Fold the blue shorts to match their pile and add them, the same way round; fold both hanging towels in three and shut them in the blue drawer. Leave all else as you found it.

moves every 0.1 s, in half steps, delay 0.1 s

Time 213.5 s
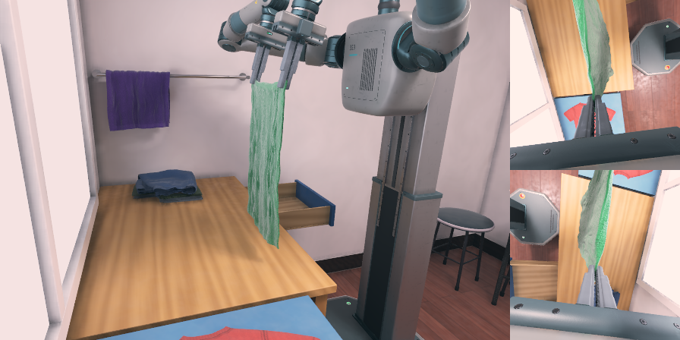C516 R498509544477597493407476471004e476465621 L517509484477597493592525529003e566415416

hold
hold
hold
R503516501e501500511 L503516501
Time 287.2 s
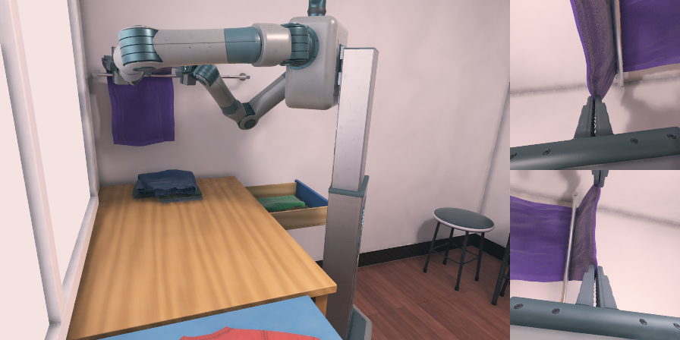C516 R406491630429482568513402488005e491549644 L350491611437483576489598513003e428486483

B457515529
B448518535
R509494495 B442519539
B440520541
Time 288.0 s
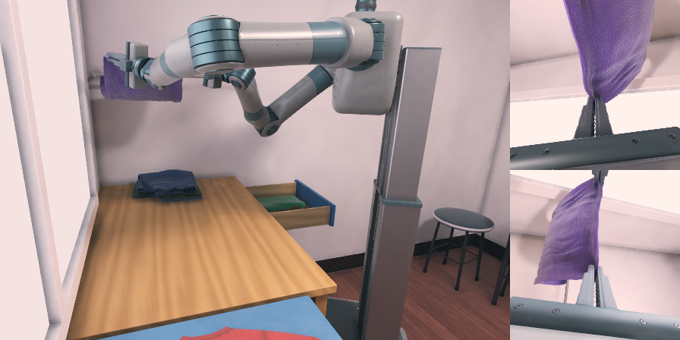C516 R433490573418482554515402490005e514549602 L381490543424482563486598511003e484486431

B474509519
B487505510
hold
hold
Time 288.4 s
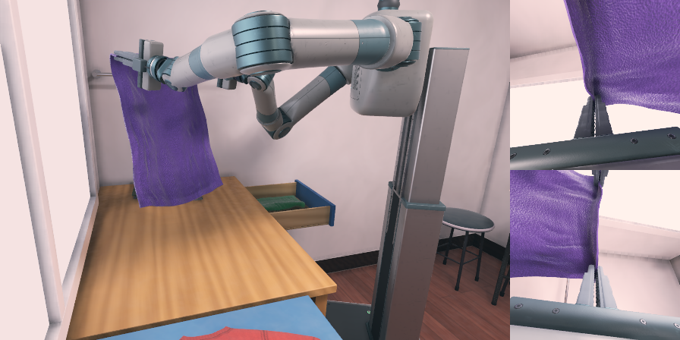C516 R446490553414482548516402491005e522549590 L396490520420482557485598510003e502486418

hold
hold
hold
hold
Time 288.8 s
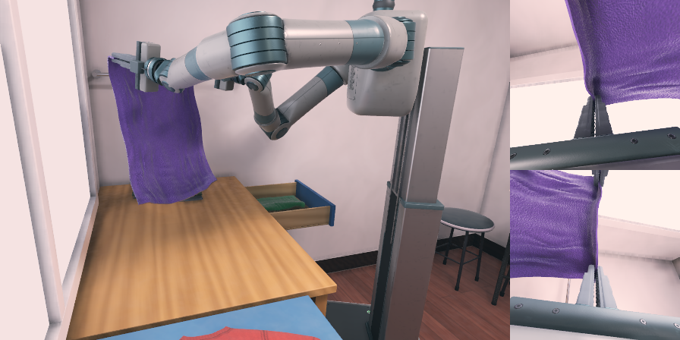C516 R443491555414482548515402492005e522549590 L393491521420483557486599510003e502486418

hold
hold
hold
hold
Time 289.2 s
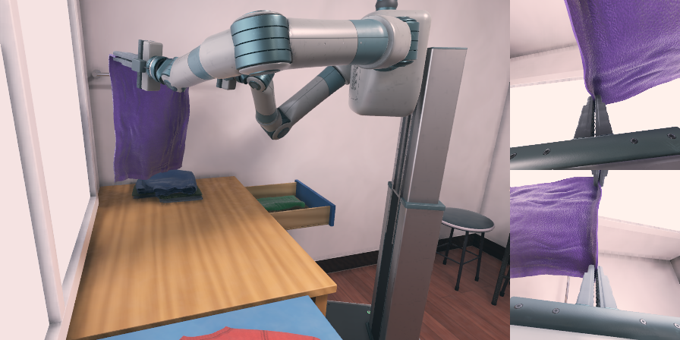C516 R445490554414482548516402491005e522549590 L395490520420482557486598510003e502486418

hold
hold
hold
hold
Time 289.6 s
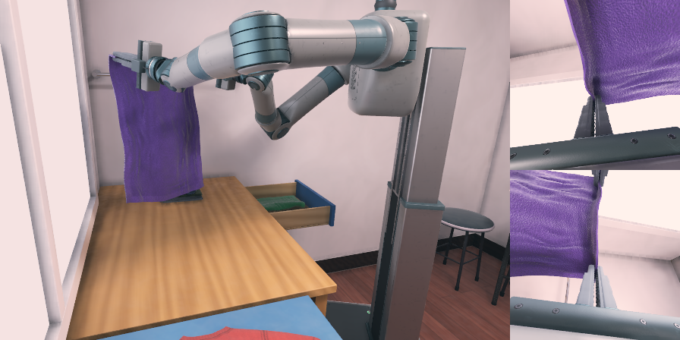C516 R444490554414482548516402491005e522549590 L394490521420482557486598510003e502486418

hold
B500499506
B499497519
B498495535
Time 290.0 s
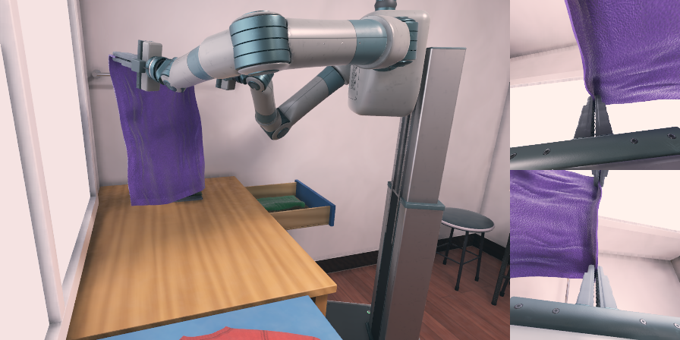C516 R444490554414482548516402491005e522549590 L394491521420482557486598510003e503486417

B498493549
B498492560
B498491568
B497490571
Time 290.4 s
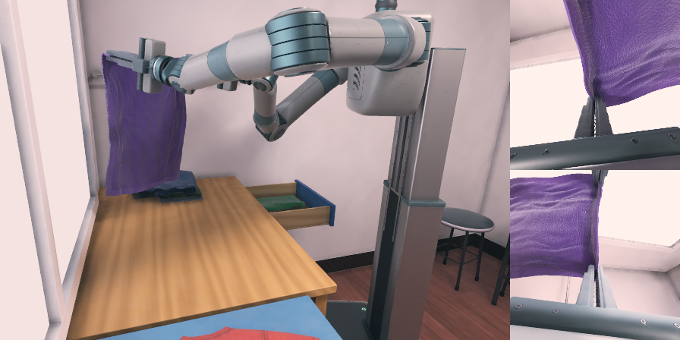C516 R445490533408482535517402494005e517549579 L400490493412482545484598508003e521486406

B497490569
B498491563
B498492555
B498494543
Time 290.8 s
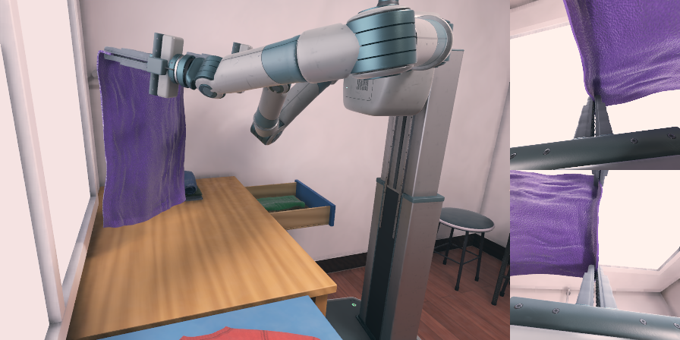C516 R451490503403482516518402497005e512549563 L416490455405482526483598505003e552486394

B499497527
B500499511
hold
hold
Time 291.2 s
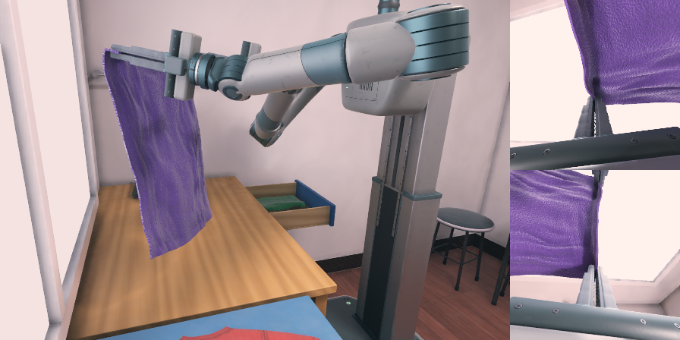C516 R456490490402482507518402499005e511549556 L425490439403482518483598503003e565486391

hold
hold
hold
hold
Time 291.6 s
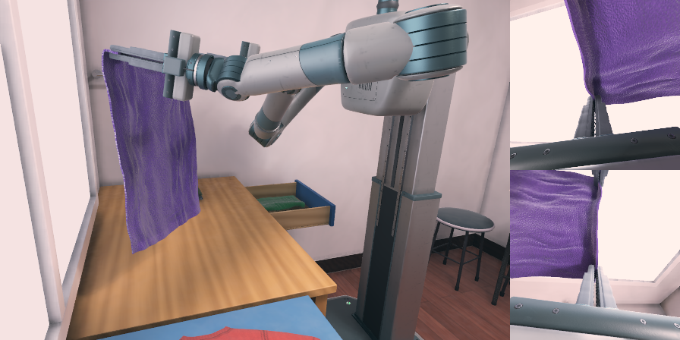C516 R456490491402482507518402499005e511549556 L424491439403483518483598503003e565486391

hold
hold
hold
hold
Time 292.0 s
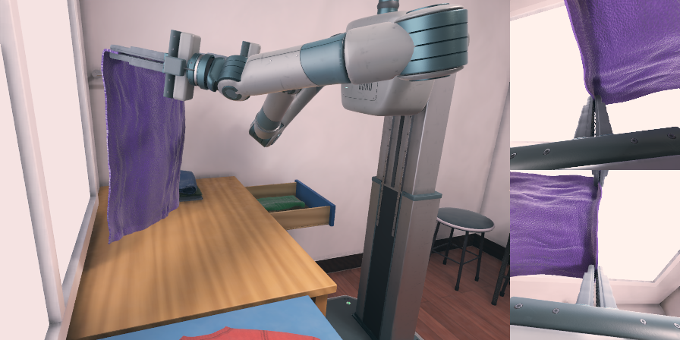C516 R456490490402482507518402499005e511549556 L424491439403483518483598503003e565486391

hold
hold
R500500513501496497500 L510498511499498498500
R501500522501492493500 L517498516499496494500
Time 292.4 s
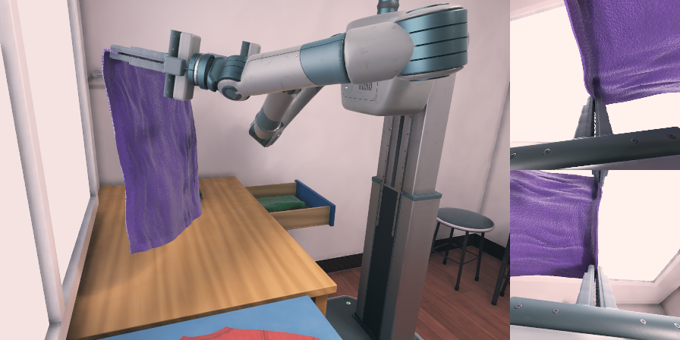C516 R456490490402482507518402499005e511549556 L425490439403483518483598503003e565486391

R499502532501486488500 L527500524499494489500
R498502539501482486500 L533498528499492485500
R499504546502478483500 L538502530499490480500
R498504548503476480500 L541504530498488479500
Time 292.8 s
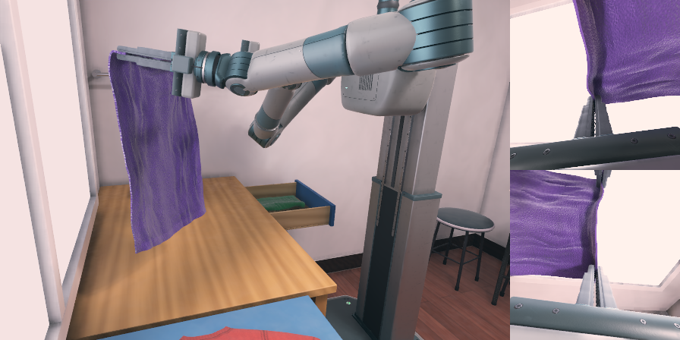C516 R455491494401488500512401499005e510550560 L428491442402487515488599503003e566481390

R499506550505474479500 L543506534498488479500
R499506550504474478500 L546506535498486479500e493434508
R500506552504474478500 L546506535498488479500
R501504554502474478500 L546504535497488477500
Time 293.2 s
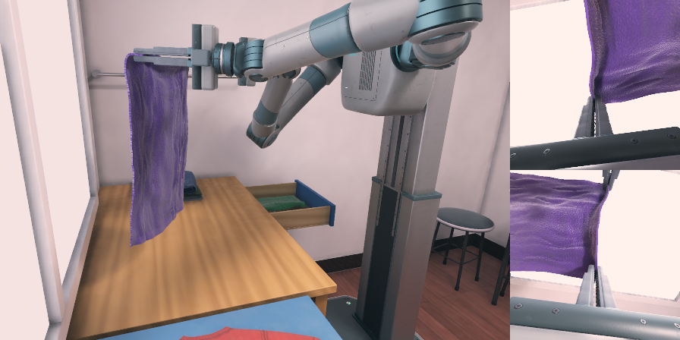C516 R455492502401500486501400498005e508553569 L435492447400499508499600501003e567471390

R501506554503474480500 L546506536499488476500
R502504551503474480500 L548506536499488476500
R504506550504476478500 L550506535499488476500
R506504549506478477500 L553506535499488476500e488440520
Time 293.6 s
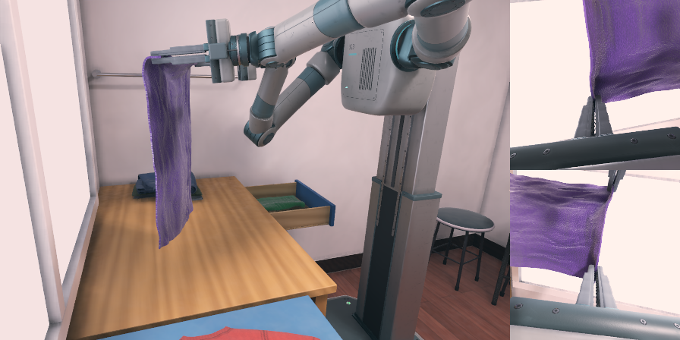C516 R455493510405512471489401495005e505553578 L442493452401512501512599501003e566461392

R508506545509484475500 L556508538499490473500e486436525
R511506542511488474500 L560508536500492470500e493434524
R512506535510494477500 L553506531501494472500e497442520
R511504526509498479500e476470493 L544506524501496477500e499454516
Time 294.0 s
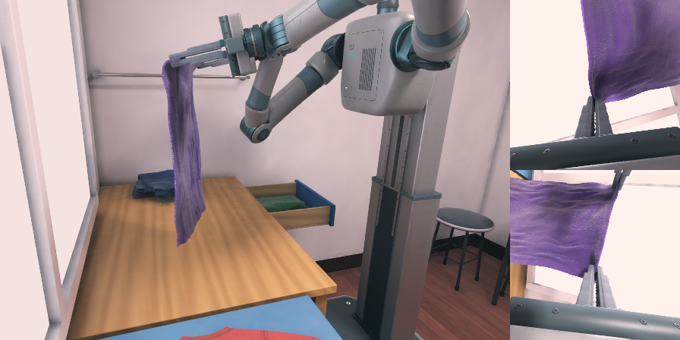C516 R456495517412527461476404489005e501550582 L451495458404526495526596501003e564451396

R514494506507496487500e443436537 L536504522502498483500e499466514
R513492502505496488500e398378606 L531504520501498486500
R508504519508498485500e377324660 L535502522502498483500
R505514540512500476500e392308664 L545504530501496477500
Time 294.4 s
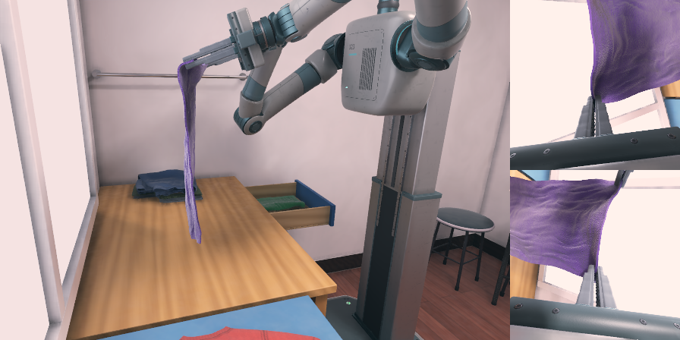C516 R458494519416536460468407484005e493540587 L458496461407537494537593503003e565444398

R508518550514500470500e427336627 L559504539502496470500
R516514548514498467500e458372588 L570506542503496467500
R522512541515496465500e475404563 L573508540505494466500
R523510535516496467500e483422550 L574508538505494466500
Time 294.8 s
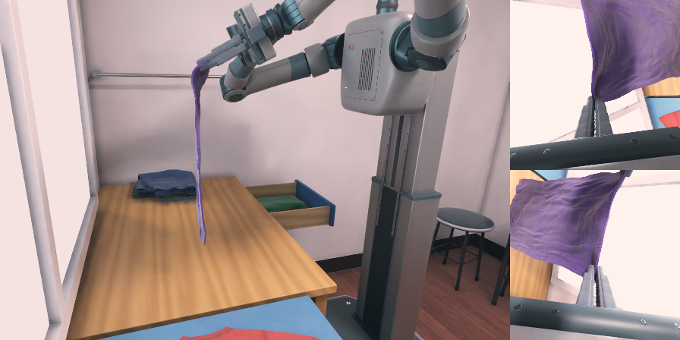C516 R459497525421550463455413478005e478512609 L466497466414551493550586505003e565435402

R527510533516496467500e487432543 L573510536504494464500
R531510533514498467500e490432537 L573512536504494464500
R542512532514500467500e491432530 L572514534505494466500
R554514533513504468500e493424526 L576516532505492466500
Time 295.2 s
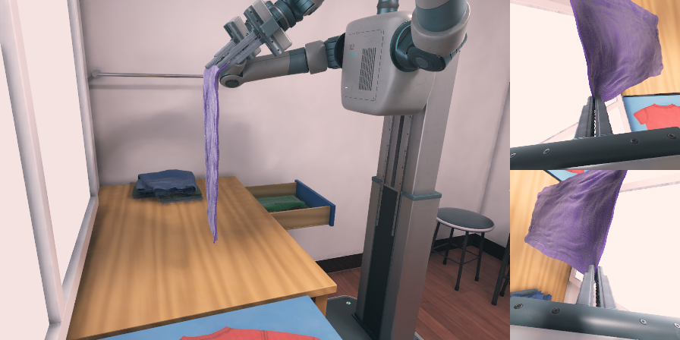C516 R463499531433566467441425470005e476499617 L478499472426567491566575509003e566426407

R565518529513508468500e493428513 L577516530507490467500
R571518528513510468500e495430507 L578518527507490467500
R575520526514510467500e496436500 L578520524507490467500
R575518526515510469500e497438499 L578520524507490467500e496490509
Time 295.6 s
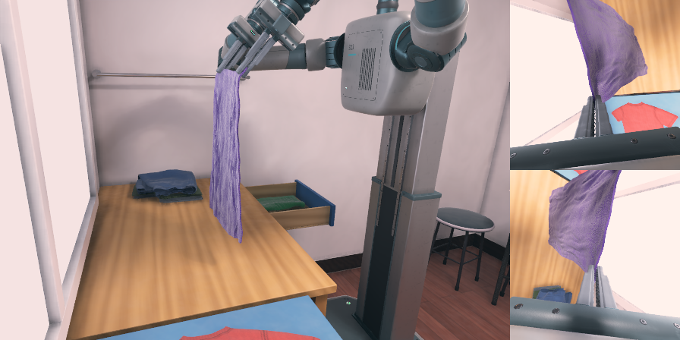C516 R472502536445579474427439468005e475487619 L491502477440580490578560514003e566420411

R577518525515510469500e499442498 L577520525507490467500e494486514
R577518525513510468500e501444502 L577520525507490467500e492488515
R577518525513510468500e502448504 L574518524507490467500e491488514
R572516525512510471500e504448507 L571516523506490469500
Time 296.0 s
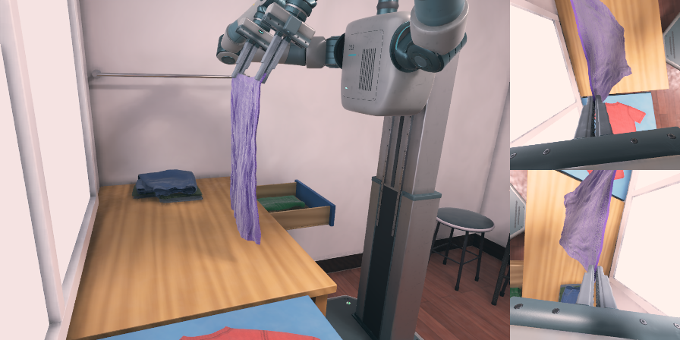C516 R484505539459590483416456468005e474476619 L503505481457590491587544521003e565417414

R566514522511508474500e505452509 L564514523506492472500
R557512517508508477500e507452512 L556512520506492477500
R544508515507506483500e508456511 L544510515504494482500
R528504510 L528504510
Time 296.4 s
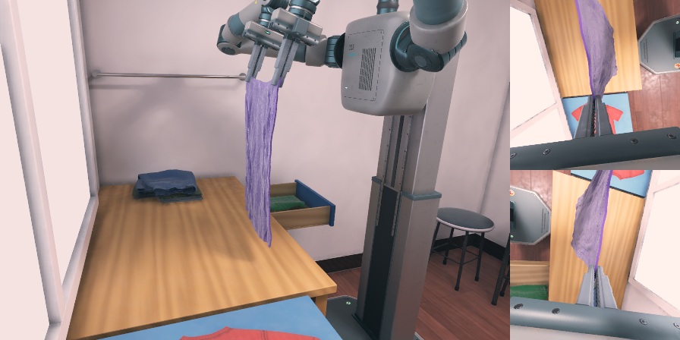C516 R495508543472596491409471471005e475467620 L514508484472596492592529527003e564415416

hold
R507500501501500497500
L504500500502500499500
hold
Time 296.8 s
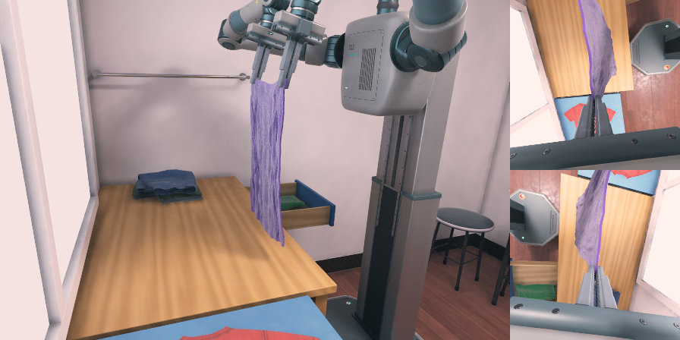C516 R499509544476597493407475472005e476464621 L517509485477597492593524529003e564415417

hold
L503498501
hold
hold
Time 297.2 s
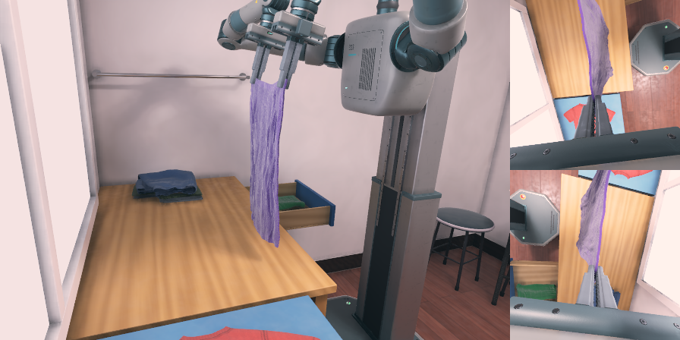C516 R499509544477597493407476471005e476464621 L517509485477597493593524529003e564416416

R503500501 L503498501
hold
hold
hold
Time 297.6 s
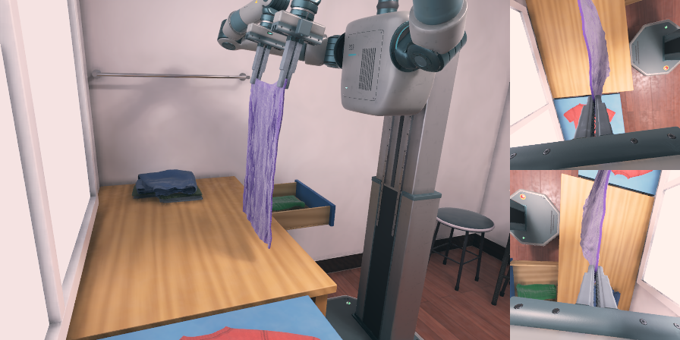C516 R499509544477597493407476471005e476464621 L517509485477597493593524529003e564416416

hold
hold
R502516499e502496508 L502518499
R499534498e503494514 L501538497
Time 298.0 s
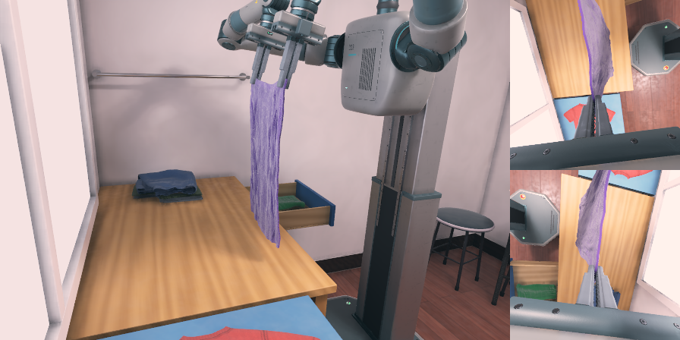C516 R499509544477597493407476471005e476464621 L517509485477597493593524529003e564416416

R494554497e506488520 L494556494
R486562496e502504521 L486564494
R474570493e499526516 L474572489
R462574488499498498500 L461574487
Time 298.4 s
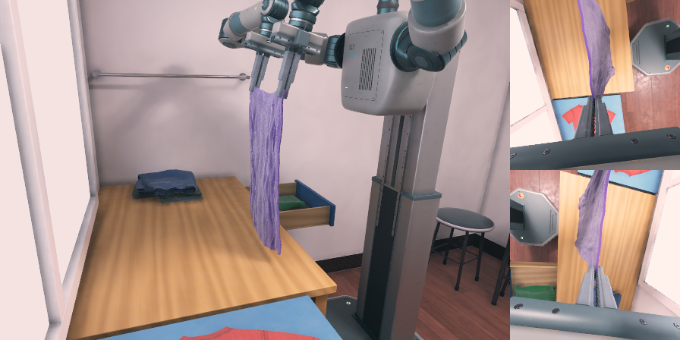C516 R497517543477597493407476472005e476462623 L516517484477597493593524529003e560420416

R451574485 L450576483
R442574481 L441574479
R437572479 L437574479
R434572478 L434572478499500503500
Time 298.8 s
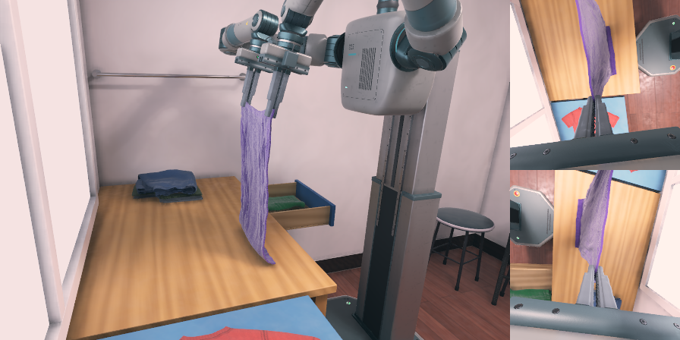C516 R491528541478597493407477471005e476471625 L509528482477597493593524529003e552429415

R434570478499500503500 L434570478e462554504
R432570479 L433570477
R432568479 L433570477
R431568477499500503500 L431570477499500503500
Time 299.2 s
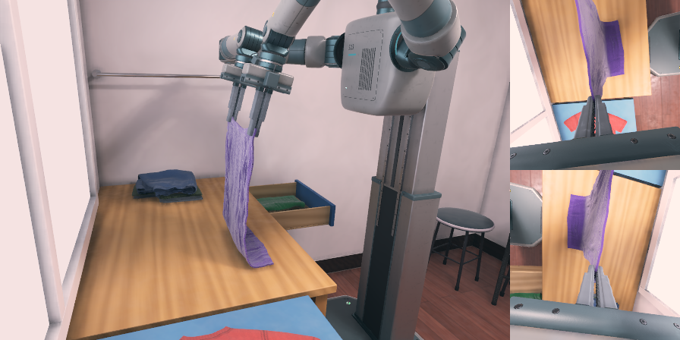C516 R478542537478597493407476471005e475480625 L496542478477597493593524529003e546438415

R431570477 L431570477
R431570477e501556486 L431568477
R431570477499500503500e501552486 L433568477
R431570477 L431568477
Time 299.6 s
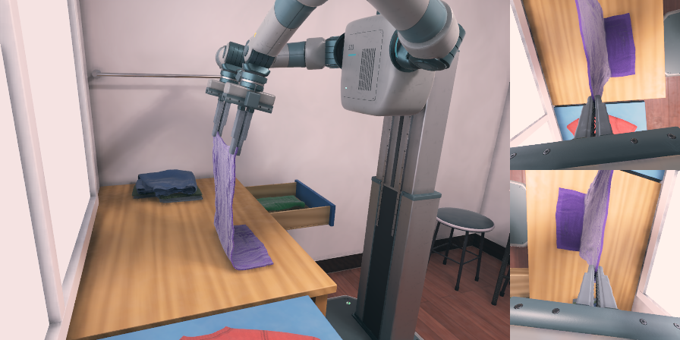C516 R466554533477597493407476471005e475488623 L484554474477597492593525529003e540448416

R433568477 L431570477499500503500e465558519
R433568477499500503500 L431570477e466558520
R431568477497500504500 L431568477500500504500e470568516
R431568477498500505500 L431568477498500505500e475586509
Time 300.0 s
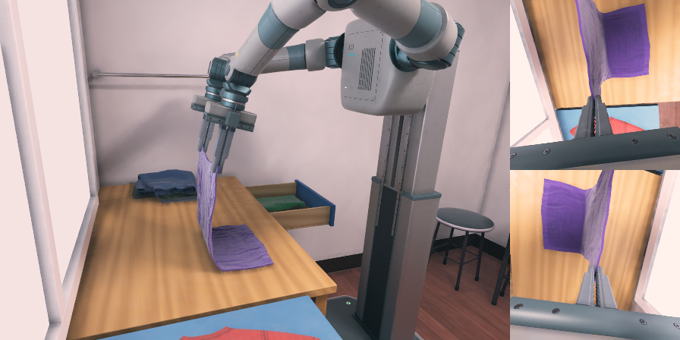C516 R454566530476597493408475471005e475495619 L473566471476597492592525529003e535457419

R429568477497500506500 L431568476499500507500
R431568476497500506500 L431568476498500508500
R431568476498500508500 L431568476
R431568476498500508500 L430568478498500508500
